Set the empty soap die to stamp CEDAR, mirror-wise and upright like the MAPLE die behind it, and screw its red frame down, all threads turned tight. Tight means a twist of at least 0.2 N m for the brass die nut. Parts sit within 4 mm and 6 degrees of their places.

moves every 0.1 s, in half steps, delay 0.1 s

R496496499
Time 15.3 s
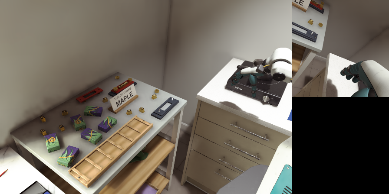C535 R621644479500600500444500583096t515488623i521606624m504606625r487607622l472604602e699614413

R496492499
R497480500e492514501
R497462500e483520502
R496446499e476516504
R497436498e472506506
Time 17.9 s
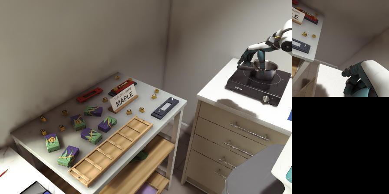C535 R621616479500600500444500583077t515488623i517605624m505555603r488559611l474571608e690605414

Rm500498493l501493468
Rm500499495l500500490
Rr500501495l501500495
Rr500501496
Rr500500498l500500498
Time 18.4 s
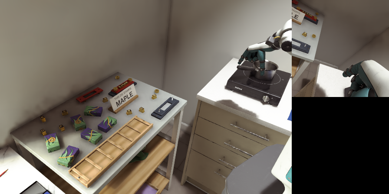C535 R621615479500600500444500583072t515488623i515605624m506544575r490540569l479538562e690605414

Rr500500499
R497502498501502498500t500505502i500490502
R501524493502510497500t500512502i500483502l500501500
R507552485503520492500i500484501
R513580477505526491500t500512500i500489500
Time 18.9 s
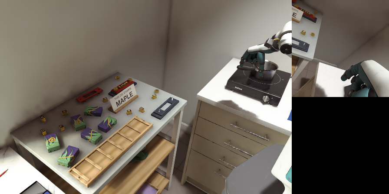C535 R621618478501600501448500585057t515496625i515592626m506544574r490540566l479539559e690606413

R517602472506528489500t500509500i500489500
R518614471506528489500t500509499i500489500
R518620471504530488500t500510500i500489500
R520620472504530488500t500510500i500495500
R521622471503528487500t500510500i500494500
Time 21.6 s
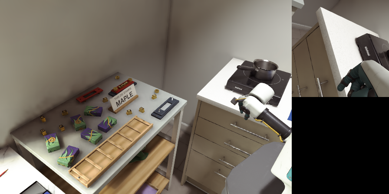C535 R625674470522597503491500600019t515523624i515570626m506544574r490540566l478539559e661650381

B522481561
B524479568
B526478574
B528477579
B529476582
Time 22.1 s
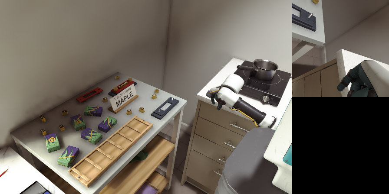C535 R593674488521597507468500595019t515523624i515570626m506544574r490540566l478539559e649650407

B530475584
B530475584
B529475583
B528476580
B527478575
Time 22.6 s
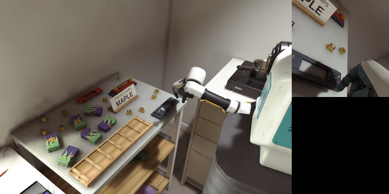C535 R548675498518597513442500581019t515523624i515570626m506544574r490540566l478539559e626650437

B525479569
B522481562
B518484553
B515487543
B511490533
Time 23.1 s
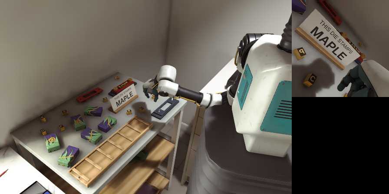C535 R512675497515597517425500566019t515523624i515570626m506544574r490540566l478539559e601650455

B507493521
B503497511
hold
hold
hold
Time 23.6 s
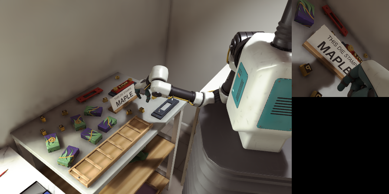C535 R505674495514597518421500562019t515523624i515570626m506544574r490540566l478539559e593650460

hold
hold
hold
hold
R500498497
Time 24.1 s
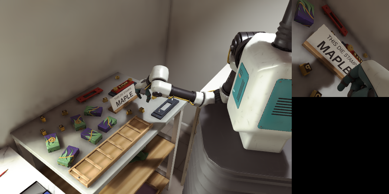C535 R505674495514597518421500562019t515523624i515570626m506544574r490540566l478539559e593650460

hold
hold
R492518497
R487540494
R485558493
R489554494
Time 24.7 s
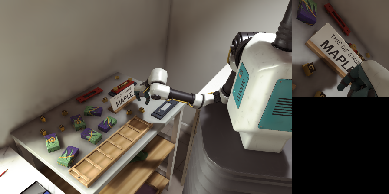C535 R503679495514597518421500562019t515523624i515570626m506544574r490540566l478539559e593651458

R495536496
hold
hold
hold
R500506497
R500514497
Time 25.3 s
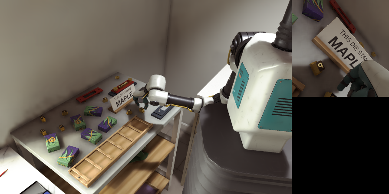C535 R502686494514597518421500562019t515523624i515570626m506544574r490540566l478539559e592652454

R501520498
R500518500
R498512499
R500504497
hold
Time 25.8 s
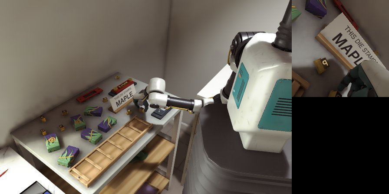C535 R503690495514597518421500562019t515523624i515570626m506544574r490540566l478539559e593652453

hold
hold
Rt500511501i500488500
hold
R498498499t500502500i500496499
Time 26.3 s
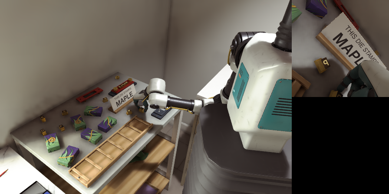C535 R503690494514597518421500562012t515528625i515565626m506544574r490540566l478539559e593652453

Rt501507497i501492497m500500499r500500499l501500499
Rt501514495i502486495m500500497r500500497l501500497
Rt502518494i503484494
R501482498498496499500t502517495m500500497r500500497l501500497
R503458500498488499500m500500497r500500497
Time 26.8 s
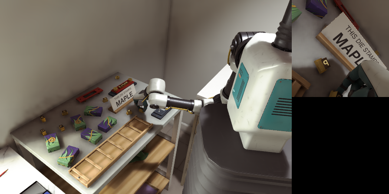C535 R503690494514597518421500562007t515531624i516561625m506544572r490540563l479540557e593652453

R505446504498470496500i502485495m500500497l500500498
R508460506497448490500m500500497r500500497l500500498
R511478506496432486500
R512488504495426483500m500500497r500501497l500501498
R513488503495424483500
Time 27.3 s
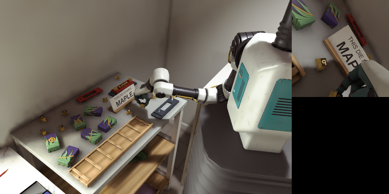C535 R504683496514597520405507531007t515531624i515561625m507544568r490540559l479540554e598647466

R513488503495424483500m500500497l500501498
R513488503495426483500m500500497r500501499
R515486504495424483500
R518486506495424483500
R524486509494426482500m500501499r499501499l500501499
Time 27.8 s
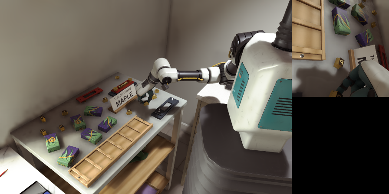C535 R508680497513596526407521470007t515531624i515561625m507544563r490542557l478541551e603630489

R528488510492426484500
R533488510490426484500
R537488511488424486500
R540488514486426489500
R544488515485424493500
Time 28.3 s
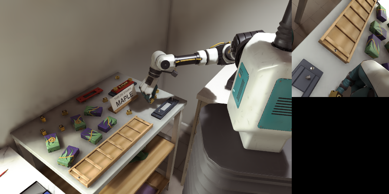C535 R515678500509596526445526421007t515531624i515561625m507545563r490542556l478542551e600612503

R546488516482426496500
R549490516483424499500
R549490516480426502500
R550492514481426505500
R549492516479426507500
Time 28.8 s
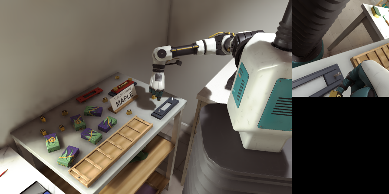C535 R526676504496599514501514401007t515531624i515561625m507545563r490542556l478542551e598602508

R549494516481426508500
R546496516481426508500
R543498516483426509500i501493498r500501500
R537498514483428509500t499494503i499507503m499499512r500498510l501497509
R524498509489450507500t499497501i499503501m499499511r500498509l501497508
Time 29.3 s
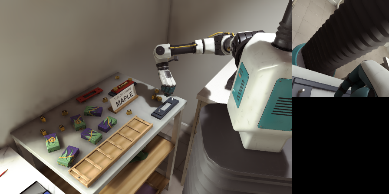C535 R536676507487599493557502418000t516541621i517552623m507545563r490542556l478542551e597602508

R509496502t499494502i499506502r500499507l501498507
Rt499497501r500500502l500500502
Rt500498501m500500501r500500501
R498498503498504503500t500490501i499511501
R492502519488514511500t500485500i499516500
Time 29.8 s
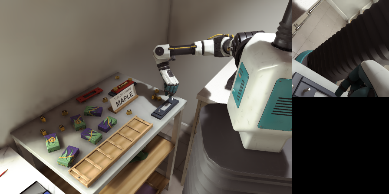C535 R538676508486598487570501428002t515534624i516559625m506544574r490540566l479539559e597604507

R483508540483528522500t500487500
R472516564477542533500
R466524572476546537500
R470534560478542534500
R480534538487530526500
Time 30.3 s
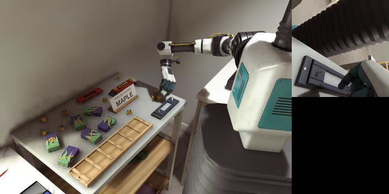C535 R532680520461590479548500412024t515520624i515574625m506544574r490540566l479539559e595603508

R490522515493516515500
hold
R500498497
hold
hold
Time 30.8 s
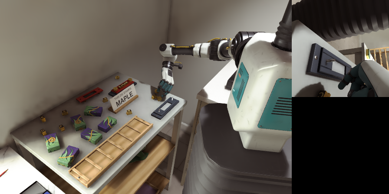C535 R529684524451585479539499408024t515520624i515574625m506544574r490540566l479539559e593609506

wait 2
R501510496503502500500
R502522494
R501534493
R499532494
R499522494
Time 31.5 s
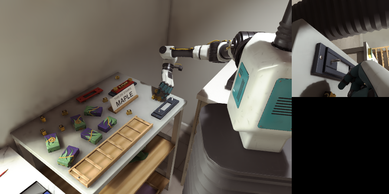C535 R530688524451585480538500407024t515520624i515574625m506544574r490540566l479539559e592612504

hold
hold
hold
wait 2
R501496498
hold
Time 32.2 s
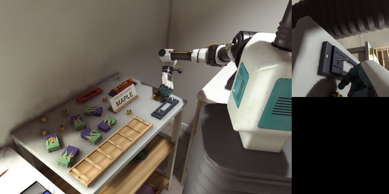C535 R530691524451585480538500408024t515520624i515574625m506544574r490540566l479539559e590614503

hold
R501496496
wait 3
R500498497
R500500497
R500502497
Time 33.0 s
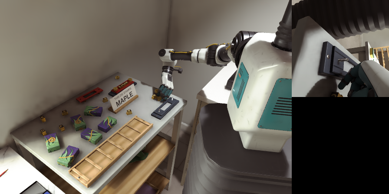C535 R530691524451585480538500408024t515520624i515574625m506544574r490540566l479539559e590614503

R500502497
R500500497
hold
hold
Rt500506500i500495500
Rt500512500i500489500
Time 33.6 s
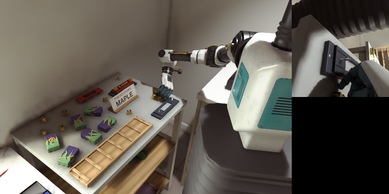C535 R530692524451585480538500408024t515520624i515574625m506544574r490540566l479539559e589615502

Rt500512500i500489500
Rt500510500i500489500
Rt500503499i500496499
Rt501508497i501491497m500500497r500500498l500501498
Rt502514495i503486495r500500497l501500497
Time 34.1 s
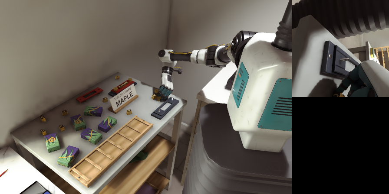C535 R530692524451585480538500408008t515530624i515563625m506544574r490540566l478539559e589615502

Rt502515495i502487495m500500497l501501497
Rt501516495i502485495m500500497r500500497l501501498
Rm500500497r500500497l501501498
R500492497m500500497l500500498
R500468497502506497500t502516495m500500497r500500497l500500498
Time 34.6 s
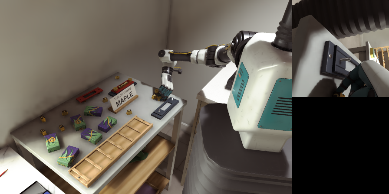C535 R530692524451585480538500408007t515532624i515562625m506544569r490541561l479540555e589615502

R498440496505514491500
R495428491506530479500m500500497r500501497l500501498
R487436484506546469500
R479452478504556462500m500500497r500501498l500501498
R475464477503560461500
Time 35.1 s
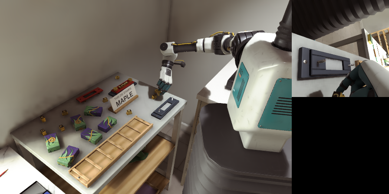C535 R528681523462592494517501401006t515532624i515562625m506544565r490541557l478541552e597601508

R471476479498560460500
R471482482495562458500m500501499r500501499
R469490481491562460500
R471492482487562462500
R470498484483560464500
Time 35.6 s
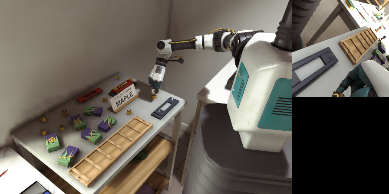C535 R523677519494600502468500405007t515532624i515562625m506545562r490542556l478541551e596598510

R470500486480560464500
R468504485476560466500
R473506486474560469500
R474508487471560472500
R476510489470562474500
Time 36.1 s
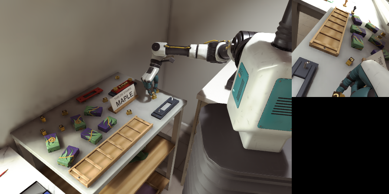C535 R517678515518596480427499432007t515532624i515562625m506545562r490542556l478541551e590611504

R477512490466562478500
R480514489464562481500
R485516490461560485500
R488518493463556489500
R494528495469546494500
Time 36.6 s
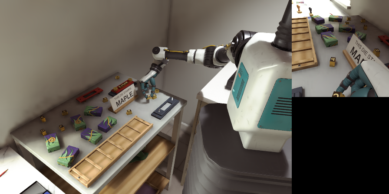C535 R511682512514582445403500475007t515532624i515562625m506545562r490542556l478541551e587616501

R498534496480532497500
R500524497490516500500
hold
R500498497
hold
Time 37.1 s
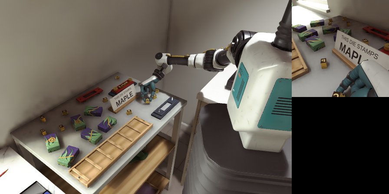C535 R510687512504574433400500494007t515532624i515562625m506545562r490542556l478541551e587619499

hold
R502498497
R501502498
R501508498
R500508497
R501510496
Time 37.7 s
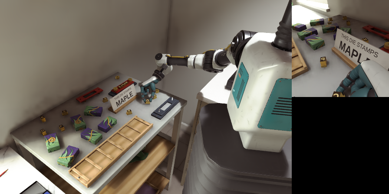C535 R511689512504574433400500494007t515532624i515562625m506545562r490542556l478541551e586620499

R501508496
R501506496
hold
R501496496
hold
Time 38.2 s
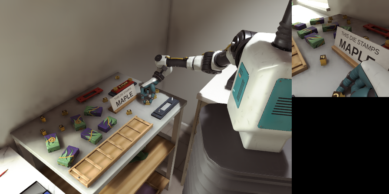C535 R511690512504574433400500493007t515532624i515562625m506545562r490542556l478541551e585621498

R501496498
hold
hold
hold
Rt501510497i502490497
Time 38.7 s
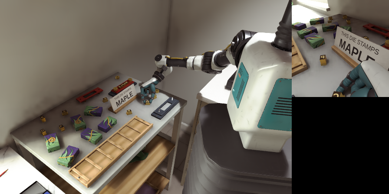C535 R511690512504574433400500493007t515532624i515562625m506545562r490542556l478541551e585621498

Rt500502499i500498499
Rt500498500i500502500
Rt500497500i500503500
Rt500493500i500506500m500500501r500500501l500500501
Rt500490500i500510500m500499505r500500503l500500503
Ri500507500m500499506r500499504l500499503
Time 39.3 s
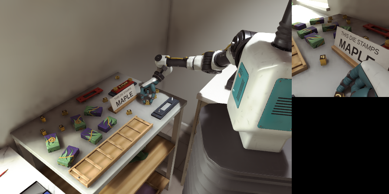C535 R511690512504574433400500493013t515528624i515566625m506545563r490542556l478541551e585621498

Rm500500506r500498507l501498505
Rm500500506r500500504l500499503
Rm500499505r500500503l500500503
R500492497t500500501m500499504r500500502l500500502
R500482497r500499503
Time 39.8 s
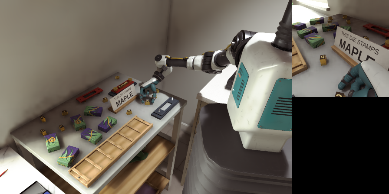C535 R511690512504574433400500493024t515520624i515573625m506544572r490541563l478540557e585621498

R500472497
R501466498l501500501
R501464496
R502464497
R501468496l500499501
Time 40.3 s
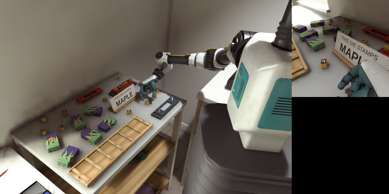C535 R511685512504574433400500493024t515520625i515573625m506543574r490540566l479540559e588618500

hold
R500490497
hold
hold
R500494497517502501500t500502499
R501494496534502502500t500507499i500496500m500500499r500500499l500500499
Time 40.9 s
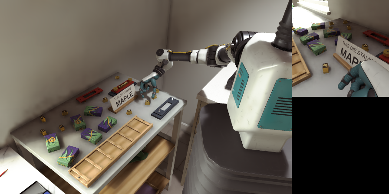C535 R511682512504574433400500493024t515520625i515573625m506543574r490540566l479539560e590615502

R502492491552500503500t500502500i499497500m500501500r499500500l500501500
R503494487559500503500t500505500i500496500l500500499
R501494486557500505500t500499500i500501500m500500501l501500500
R500494487553500504500i500500501
R497496490543500504500
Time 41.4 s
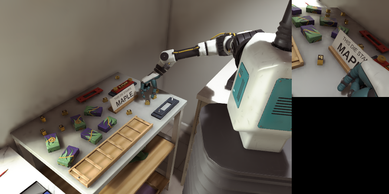C535 R511682512503594466400501494017t515525624i515570625m506544574r490540566l479539559e601600509

R497496490536500503500
R499498492533500503500i500499499
R499496492533500503500i500500499
R500498490536500503500
R500498490540500504500
